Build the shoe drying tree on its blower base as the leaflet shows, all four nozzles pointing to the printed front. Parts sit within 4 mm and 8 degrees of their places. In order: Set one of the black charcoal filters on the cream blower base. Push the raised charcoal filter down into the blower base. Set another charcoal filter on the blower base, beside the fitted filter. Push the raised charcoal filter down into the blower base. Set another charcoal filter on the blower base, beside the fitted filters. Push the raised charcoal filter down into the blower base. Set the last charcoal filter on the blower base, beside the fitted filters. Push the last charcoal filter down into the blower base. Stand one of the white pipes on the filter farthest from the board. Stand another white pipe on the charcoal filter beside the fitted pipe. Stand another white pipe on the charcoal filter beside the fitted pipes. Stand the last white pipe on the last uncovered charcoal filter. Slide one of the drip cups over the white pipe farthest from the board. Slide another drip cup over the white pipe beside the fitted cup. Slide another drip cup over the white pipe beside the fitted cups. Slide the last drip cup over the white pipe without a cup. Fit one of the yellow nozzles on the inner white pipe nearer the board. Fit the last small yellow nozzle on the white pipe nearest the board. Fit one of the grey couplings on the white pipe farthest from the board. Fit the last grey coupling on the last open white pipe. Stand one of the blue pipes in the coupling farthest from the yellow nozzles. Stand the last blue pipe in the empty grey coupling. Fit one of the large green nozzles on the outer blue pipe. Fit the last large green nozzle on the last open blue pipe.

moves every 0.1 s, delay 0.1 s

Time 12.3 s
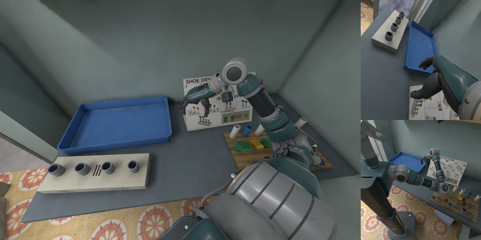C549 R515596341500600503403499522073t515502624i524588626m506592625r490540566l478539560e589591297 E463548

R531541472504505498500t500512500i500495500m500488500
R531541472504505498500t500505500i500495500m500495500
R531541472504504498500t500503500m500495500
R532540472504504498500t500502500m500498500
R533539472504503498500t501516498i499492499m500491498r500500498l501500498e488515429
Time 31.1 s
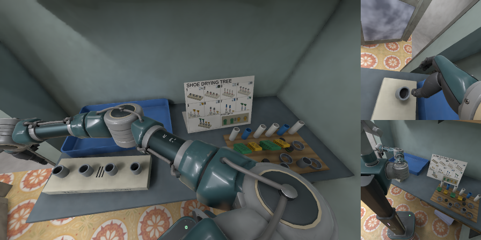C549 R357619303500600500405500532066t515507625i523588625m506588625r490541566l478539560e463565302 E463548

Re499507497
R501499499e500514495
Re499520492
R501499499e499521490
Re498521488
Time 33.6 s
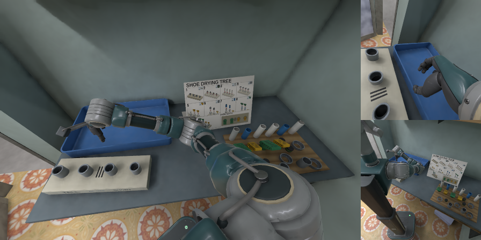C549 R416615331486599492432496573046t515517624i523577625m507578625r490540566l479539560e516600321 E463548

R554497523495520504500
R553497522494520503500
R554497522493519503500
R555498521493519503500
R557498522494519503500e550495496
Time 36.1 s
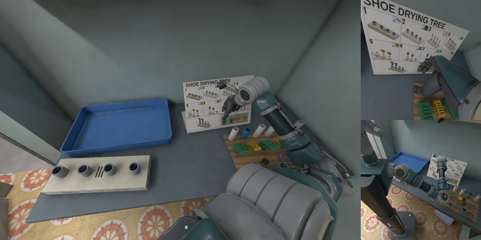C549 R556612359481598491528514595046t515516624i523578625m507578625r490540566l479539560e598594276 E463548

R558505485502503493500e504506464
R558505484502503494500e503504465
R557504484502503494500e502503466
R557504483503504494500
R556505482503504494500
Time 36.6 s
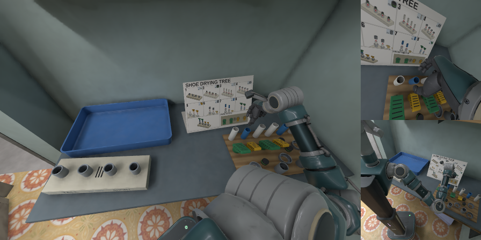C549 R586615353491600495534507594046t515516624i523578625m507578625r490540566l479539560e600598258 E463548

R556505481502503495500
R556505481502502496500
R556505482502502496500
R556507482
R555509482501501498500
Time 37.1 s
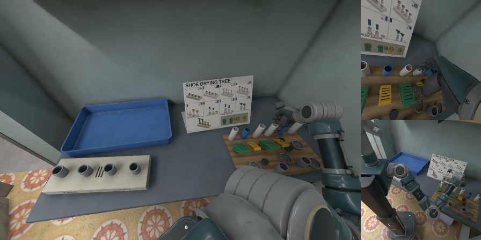C549 R615617344498600500538501592046t515516624i523578625m507578625r490540566l479539560e599599245 E463548

R554515483
R552522483
R545529486500501499500
R537535488
R524538492
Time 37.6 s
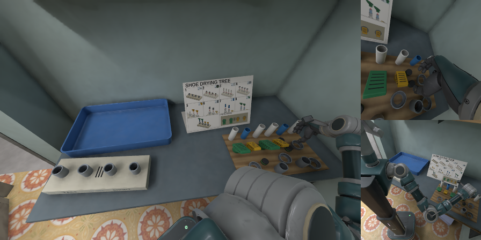C549 R641628336499600500539500592046t515516624i523578625m507578625r490540566l479539560e598599241 E463548

R514538495
R505532498
R501526500
R498516500
hold
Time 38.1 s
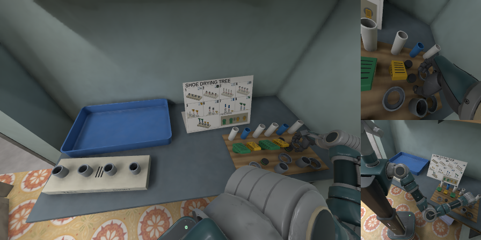C549 R647644335499600500539500592046t515516624i523578625m507578625r490540566l479539560e595603241 E463548

hold
hold
R499499501
hold
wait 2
R496508503
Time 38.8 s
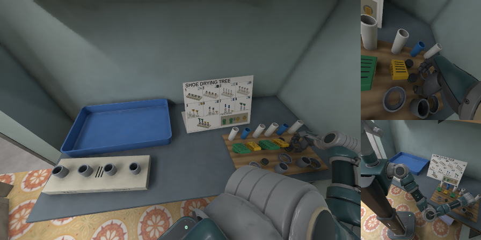C549 R647645335500600500539500592046t515516624i523578625m507578625r490540566l479539560e595604242 E463548

R494516506
R494520506
R496516504
R498509501
hold
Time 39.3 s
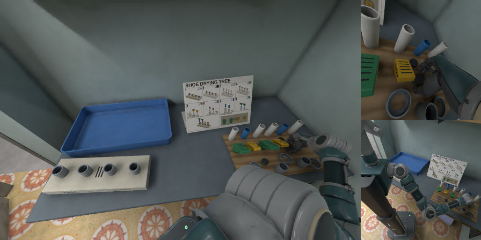C549 R646652337500600500539500592046t515516624i523578625m507578625r490540566l479539560e593606243 E463548

hold
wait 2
Rt500505500i500495500m500495500
hold
Ri500495500
Rt500504500i500495500m500495500
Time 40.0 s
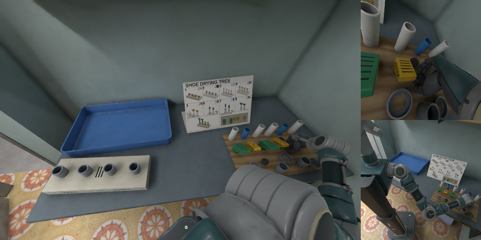C549 R646652337500600500539500592039t515520624i523574625m507574625r490540566l479539560e593606244 E463548

Ri500495500
Rt500503500i500495500m500496500
Rt500504500i500495500m500495500
Ri500495500
Rt499499500i500497500m500495500
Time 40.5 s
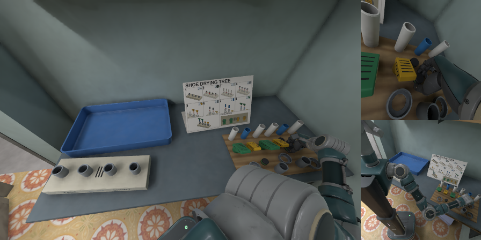C549 R646652337500600500539500592028t515524624i524566626m507567625r490540566l479539560e593606244 E463548

Rt500503499m499499499
Rt500509498i500496499m499498499r500500498l500500498
Rt501516496i499495498m499496498r500500497
R498496500t501515497i499494498m500495498l501500497
R499489500t502514497i499492498m500494498r500500497
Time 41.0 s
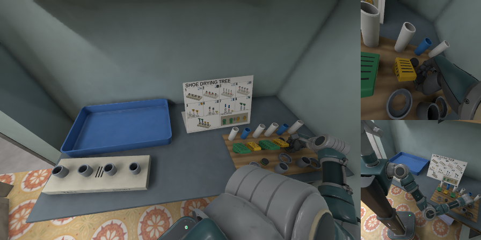C549 R646652337500600500539500592025t515525624i524565626m506566625r490540565l479539558e593606244 E463548

R499482500m500493498r500500497l501501497
R499476500r500500497
R498469500r500500497l500500498
R496459501m500494498r500500497l500500498
R489453503500499500500e512483498
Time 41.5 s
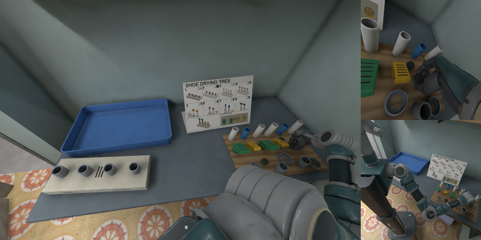C549 R646643337500600500539500592024t515526624i524565626m506566625r490540560l479540554e595604242 E463548

R477451505500497500500r500501497l500501498
R463457508500495501500
R452466511500493502500
R445477512500491502500r499501499l500501499
R442486512500488502500
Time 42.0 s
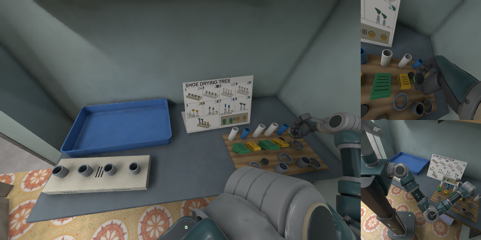C549 R633622339499600500534500594024t515526624i524565626m506566625r490541557l479541552e599598241 E463548

R441493512501486503500
R440497513501485504500r500502499
R440499513501484504500
R440499513501484504500
R440500512502484504500
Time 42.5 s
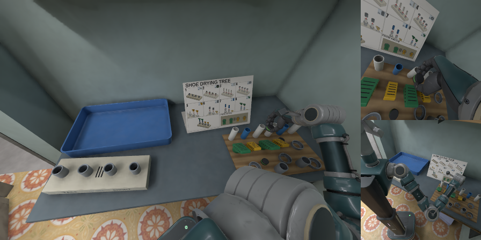C549 R601619346494600500507500600024t515526624i524565626m506566625r490543556l478542551e598600245 E463548

R439500512502484504500
R439500510502484504500e500502515
R440499509502484504500
R440500507503484504500
R439500506503484504500
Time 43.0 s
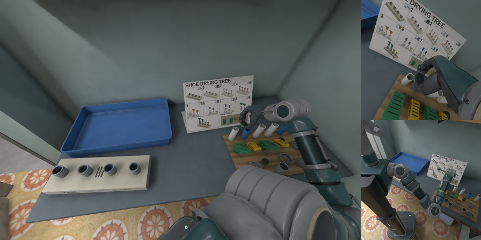C549 R571619351487599501480497598024t515526624i524565626m506566625r490543556l478542551e597602252 E463548

R439500505503483504500
R439499504504483503500
R439500502504483502500
R439500500504483502500
R439499499504482501500
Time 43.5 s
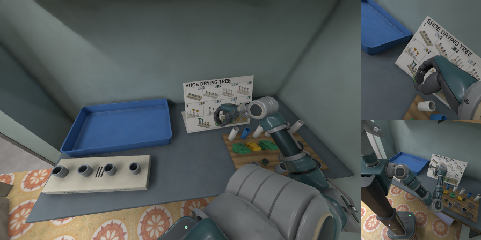C549 R543619352483598502455491589024t515526624i524565626m506566625r490543556l478542551e596603261 E463548

R439499497504482501500
R438500495504482500500
R438500493504481500500e495490537
R438499491504481500500
R439499488503480499500
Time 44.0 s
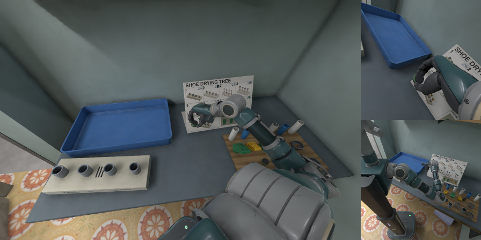C549 R510619350482598502427485567024t515526624i524565626m506566625r490543556l478542551e593599282 E463548

R439499486503480499500
R440499485503479498500
R441499483503479498500e468503540
R442499482503480498500i498492497e459513534
R443499480503480498500e452519529
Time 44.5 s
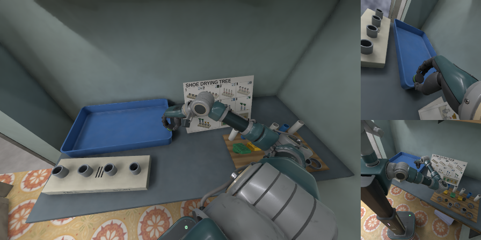C549 R481620343486599501408486537024t515526624i524565626m506566625r490543556l478542551e579598303 E463548

R445499479503479497500e448518526
R446499477503479497500
R446499476502480497500
R447499476502480497500
R448499475502479497500
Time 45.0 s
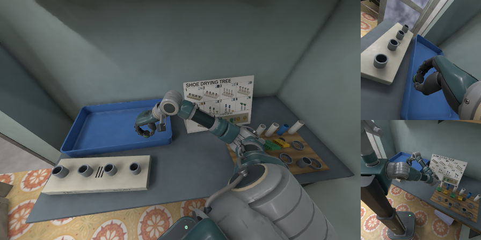C549 R454620333491600500400491503024t515526624i523565625m506566625r490543556l478542551e552605314 E463548

R449499473501479497500
R449499472501480497500
R449499471501481497500
R448499470501481498500
R447499470501483498500
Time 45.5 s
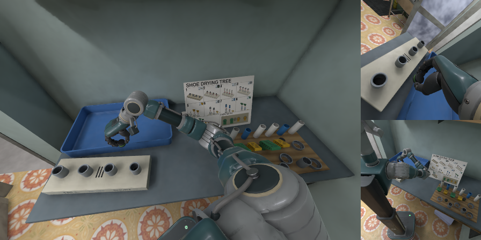C549 R429620320497600500405497468024t515526624i523565625m506566625r490543556l478542551e522604318 E463548

R446500470501486498500
R448500470501490499500
R451500471500493499500
R456501475500496500500
R463505479
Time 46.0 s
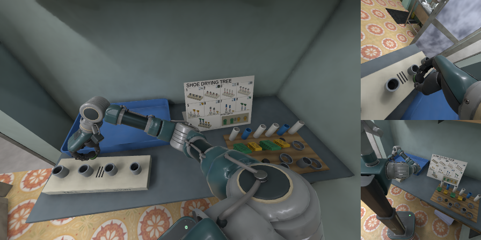C549 R404621306500600500414500449024t515526624i523565625m506566625r490543556l478542551e496599314 E463548

R474510485
R486516491
R494514496
R499509498
hold
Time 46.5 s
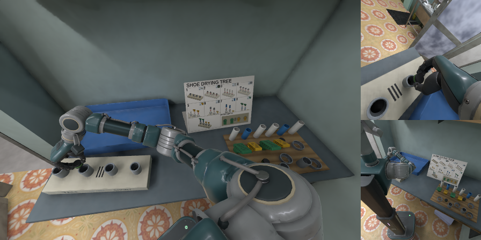C549 R394626301500600500414500449024t515526624i523565625m506566625r490543556l478542551e491600310 E463548

hold
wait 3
R500499498
R501499497
hold
hold
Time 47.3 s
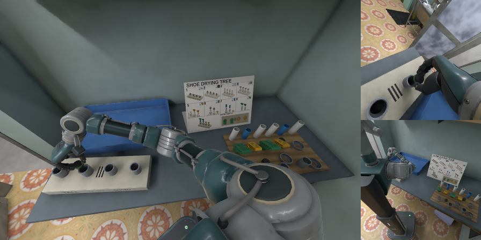C549 R394626301500600500414500449024t515526624i523565625m506566625r490543556l478542551e491600310 E463548

hold
R501504498
R502508497
R502511497
R501511498
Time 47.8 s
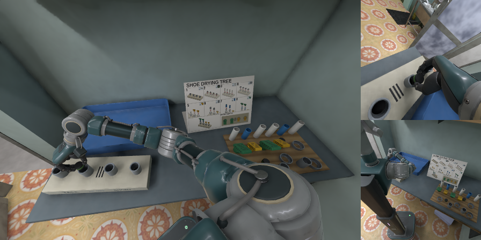C549 R395629300500600500414500449024t515526624i523565625m506566625r490543556l478542551e492601310 E463548

R500510498
R500509499
R500507499
R500505499
R500504498
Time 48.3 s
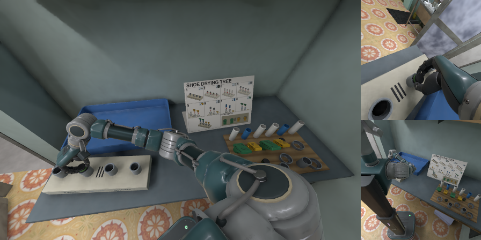C549 R395633300500600500414500449024t515526624i523565625m506566625r490543556l478542551e493603308 E463548

R500503498
hold
hold
Rt501507499i499496499m500497499
Rt501500500i500500501m500499500
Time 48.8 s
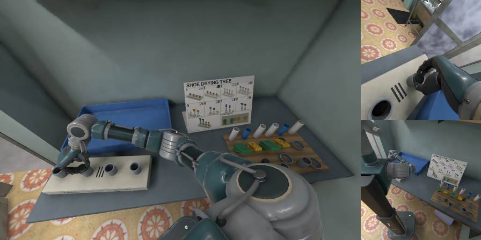C549 R395634300499600500414500449024t515526624i523565625m506566625r490543556l478542551e493603308 E463548

Rt500499500i500501500m500501500
Rt500499500i500501500m500502500
Rt500498500i500502500m500502500
R500500499t500497500i500503500m500503500
Rt500492500i500510500m500510500r500498504l500499503
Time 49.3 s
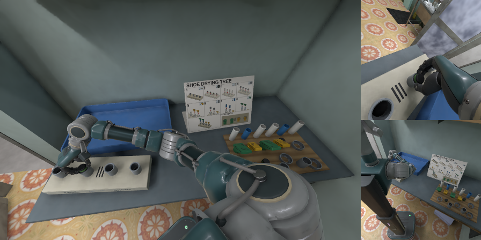C549 R395634300500600500414500449030t515523624i523568626m506569625r490543556l478542551e493603308 E463548

Rt500487500i500515500m500514500r500499503
Rt500484500i500517500m500516500r500498507l501498506
Rt500489500r500499504
Rr500500504l500500503
Rr500500502l500500502
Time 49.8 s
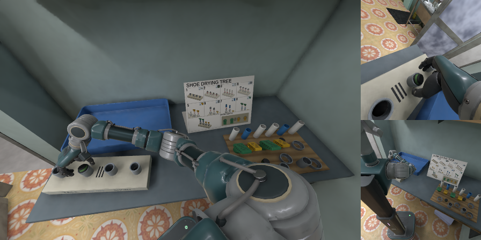C549 R395634300500600500414500449065t514507624i523586626m506587625r490541562l479539557e493603308 E463548

Ri500501500r500500502l500500502
hold
R500495498r500500502
R500487498r500499501
R497481497r500499501
R491482493
R484488488
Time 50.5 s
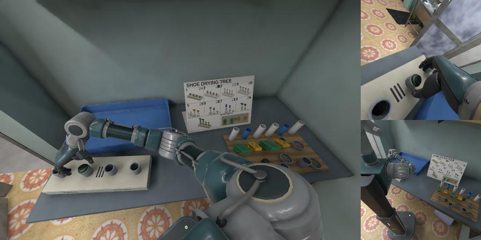C549 R395630300500600500414500449067t514506624i523587626m506588625r490540566l478539559e492602309 E463548

R480496486
R482504488
R488509492
R495513495
R498515497
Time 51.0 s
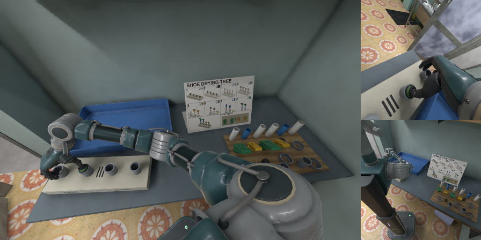C549 R387629296500600500414500449067t514506624i523587626m506588625r490540566l478539559e485599306 E463548

R500516498
R500519499
R500518499t500502500
R500517499
R500514499
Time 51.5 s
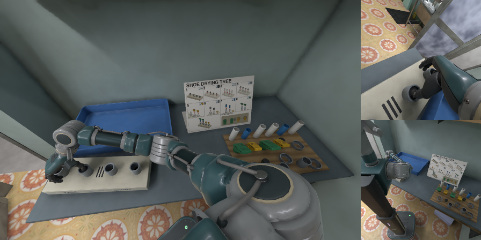C549 R386638295500600500414500449068t515504624i523587626m506588625r490540566l478539559e485602303 E463548

R500511499t500503500
R500508499
Rt500504501
hold
hold
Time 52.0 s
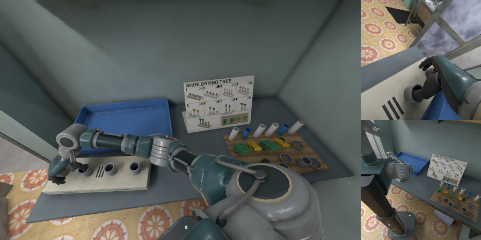C549 R386640295500600500414500449068t515505624i523587626m506588625r490540566l478539559e484603303 E463548

hold
R501492500t500503500i500498500m500497500
R503478501t500508500i500493500m500495500
R510465506t500510500i500490500m500495500
R522464513500501501500t500503500i500496500m500495500
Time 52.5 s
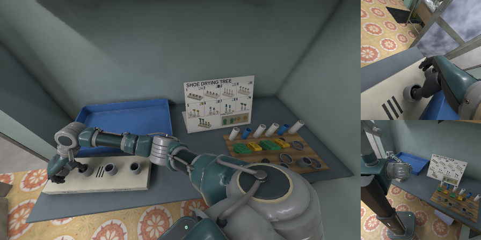C549 R387635295500600500414500449058t515510625i523583626m506584625r490540566l478539559e486601305 E463548

R536475522500504502500t500503500i500496500m500495500
R546489530501508503500t500500499i500499500m500499500
R551498533501512504500t500506499i500496499m500498499r500500499l501500499
R550499533501515506500t500499500i500499500m500499500r500500501l501500500
R547500531501518507500t500504500i500497500m500496500r500500499
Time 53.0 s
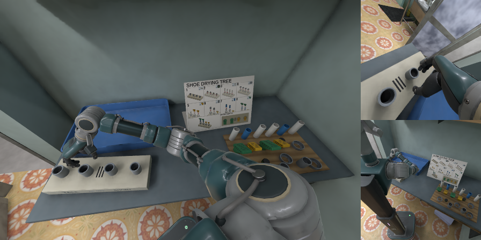C549 R406626309495600502408496460046t515516624i523577625m506579625r490540565l479539559e509606313 E463548

R545500529501519507500t500499500i500501500m500499500r500500501
R543500528501519507500
R542500527501519508500t500499500
R542500526501519508500
R543499525500519508500
